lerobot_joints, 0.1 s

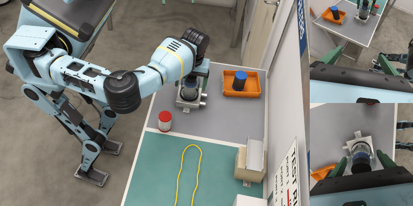R joints 127 20 -93 89 -82 90 153, 526 -67 85, 0 -1 -100, -99 -10 0, 88. L joints 45 54 22 132 -71 96 -20, 374 286 180, 28 -71 -64, -94 -35 -1, 110. Torso joints 392. Camera 673 -922 1028, -20 60 -77, 95 32 0
{"right_j1.pos": 126.7, "right_j2.pos": 20.5, "right_j3.pos": -93.4, "right_j4.pos": 89.1, "right_j5.pos": -82.0, "right_j6.pos": 90.2, "right_j7.pos": 152.5, "right_grip.pos": 80, "left_j1.pos": 44.6, "left_j2.pos": 54.4, "left_j3.pos": 21.6, "left_j4.pos": 131.6, "left_j5.pos": -71.1, "left_j6.pos": 95.7, "left_j7.pos": -19.8, "left_grip.pos": 100, "t1.pos": 392.4}

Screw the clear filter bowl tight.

{"right_j1.pos": 129.2, "right_j2.pos": 21.1, "right_j3.pos": -91.5, "right_j4.pos": 90.1, "right_j5.pos": -81.3, "right_j6.pos": 91.6, "right_j7.pos": 149.3, "right_grip.pos": 80, "left_j1.pos": 44.6, "left_j2.pos": 54.4, "left_j3.pos": 21.7, "left_j4.pos": 131.7, "left_j5.pos": -71.1, "left_j6.pos": 95.7, "left_j7.pos": -19.8, "left_grip.pos": 100, "t1.pos": 392.5}
